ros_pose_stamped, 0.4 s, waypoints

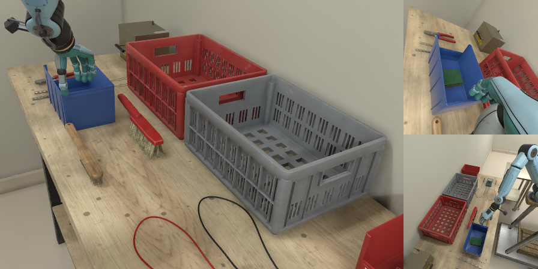R 603 336 163, 0 0 -100, 64 77 0, 78, tips 15 0 124, 21 94 125, 4 93 126, -13 94 121, -27 92 108. Camera 384 -654 601, 46 72 -51, 86 -51 5
pose: {position: {x: 0.6026, y: 0.3364, z: 0.1626}, orientation: {x: -0.340, y: -0.940, z: -0.001, w: 0.002}}
gripper: {position: 0.0783}
thumb: {thumb_x: 0.0148, thumb_y: 0.0003, thumb_z: 0.1241}
index: {index_x: 0.0211, index_y: 0.0937, index_z: 0.1250}
middle: {middle_x: 0.0038, middle_y: 0.0934, middle_z: 0.1256}
ring: {ring_x: -0.0128, ring_y: 0.0937, ring_z: 0.1212}
little: {little_x: -0.0270, little_y: 0.0922, little_z: 0.1080}

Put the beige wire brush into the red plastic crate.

pose: {position: {x: 0.5872, y: 0.2530, z: 0.1322}, orientation: {x: -0.564, y: -0.826, z: 0.000, w: 0.000}}
gripper: {position: 0.0785}
thumb: {thumb_x: 0.0151, thumb_y: -0.0006, thumb_z: 0.1242}
index: {index_x: 0.0211, index_y: 0.0941, index_z: 0.1250}
middle: {middle_x: 0.0038, middle_y: 0.0934, middle_z: 0.1251}
little: {little_x: -0.0277, little_y: 0.0942, little_z: 0.1073}
